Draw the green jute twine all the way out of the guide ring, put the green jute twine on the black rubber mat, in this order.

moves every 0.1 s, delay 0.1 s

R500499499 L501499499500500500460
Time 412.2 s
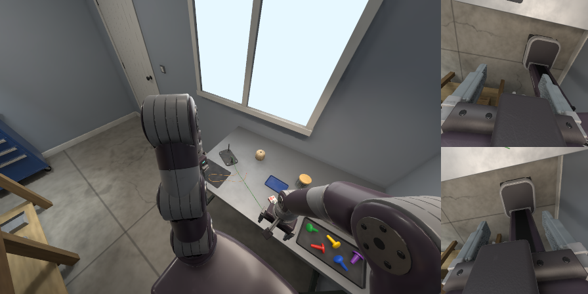C545 R552664301500600500579500438094e555547263 L474647357500600500579500439094e479539309

L504502500500498500460
L510507503500496500460
R501500498 L518515507500492500480
L525522511500488500500
L531527514501485500500
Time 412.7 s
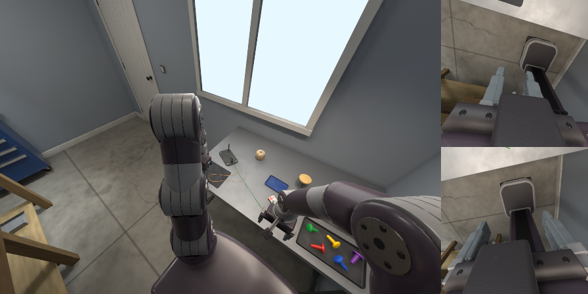C545 R552664301500600500579500438094e555547263 L480652360500600500585500447036e481541314

L536531516501483500500
L537532517501482500500
L538532516501482499500
L538532516501482499500
L537532516501482499500
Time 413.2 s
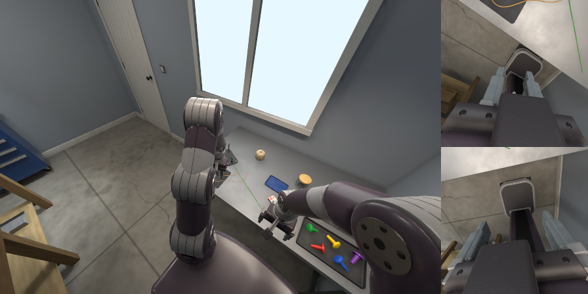C545 R552664301500600500579500438094e554547263 L499670369499600500597501477036e491552331

L537532516501482499500
L537532517501482499500
L538532517501482499500
L538532516501482499500
L537533516501482499500
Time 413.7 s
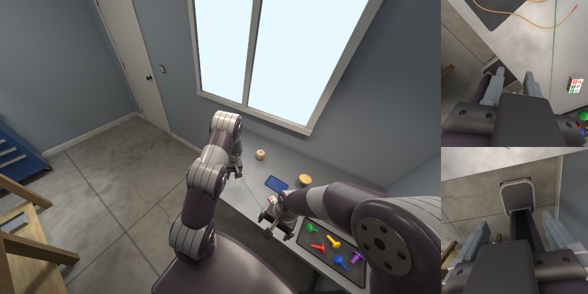C545 R552664301500600500579500438094e554547263 L520688379499600499599501512036e505570345

L537533517501482499500
L535534516501484499500
L533537515502488499500
L527539512502492499500
L521539509
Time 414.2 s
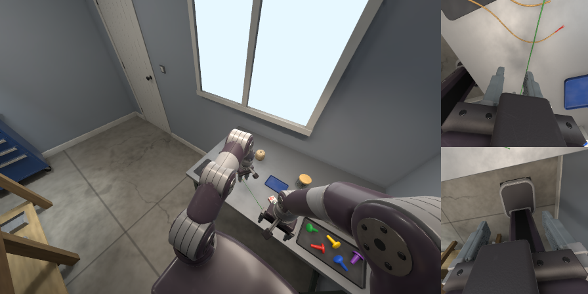C545 R552664301500600500579500438094e554547262 L539709388499600499592501539036e518593351

L515533506
L510523504
L505512502
hold
hold
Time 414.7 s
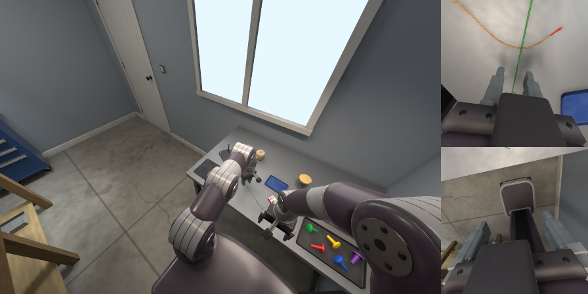C545 R552664301500600500579500438094e554547262 L545722391500600500591500541036e522611352

L500499500500500500500
hold
hold
L501501499
L501504499
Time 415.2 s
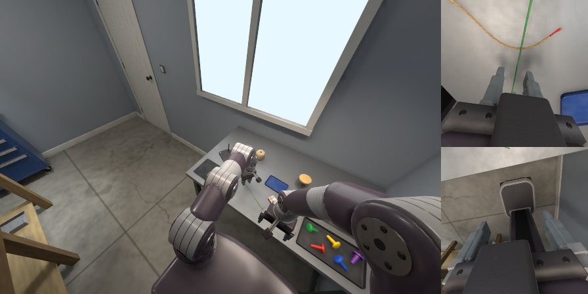C545 R552664301500600500579500438094e554547262 L545723391500600500591500541036e522612352

L501505499
L501504499
L501504499
L501504499
L501504499
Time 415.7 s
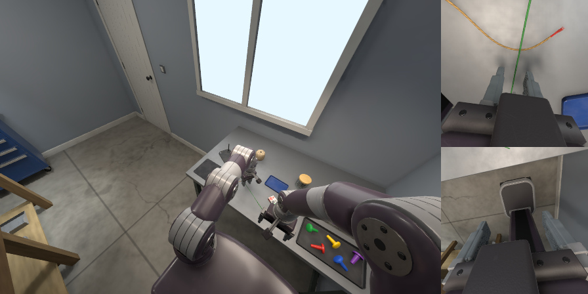C545 R552664301500600500579500438094e554547262 L546726391500600500591500541036e522615352

L500504499
L500504499
L500504499
L500504499
L500504499
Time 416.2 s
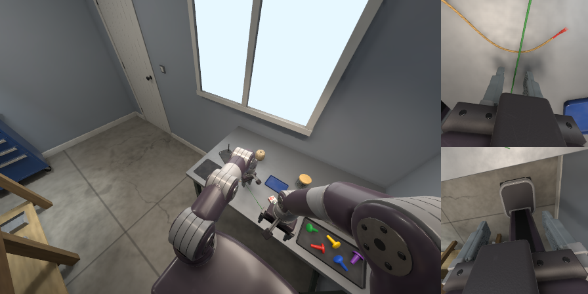C545 R552664301500600500579500438094e554547262 L546729391500600500591500541036e523618352

L500504499
L500504499
L500504499
L500499499
hold
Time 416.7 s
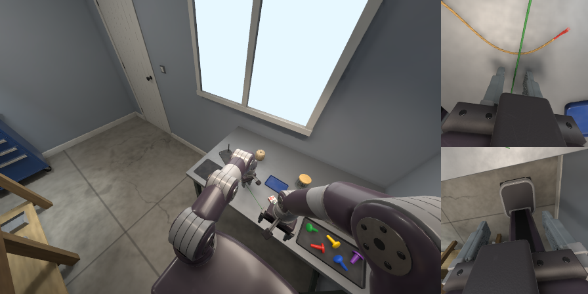C545 R552664301500600500579500438094e554547263 L546730392500600500591500541036e523620353

hold
hold
hold
hold
L499499498500500500464
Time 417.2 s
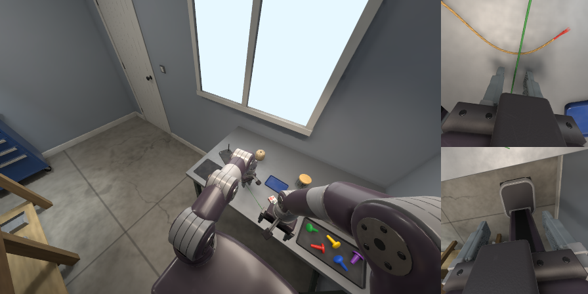C545 R552664301500600500579500438094e554547263 L546730391500600500591500541036e523620352

hold
hold
L500499499
hold
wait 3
L500498498
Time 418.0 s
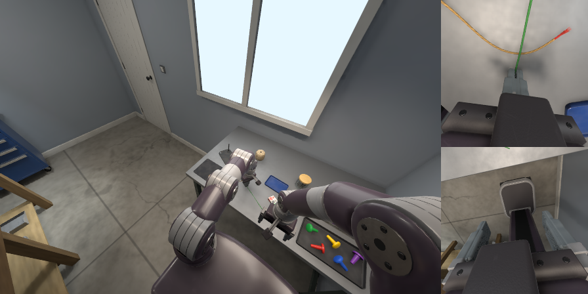C545 R552664301500600500579500438094e554547263 L546730391500600500591500541002e523620352

hold
hold
hold
L500491497
L501481495
L502473494
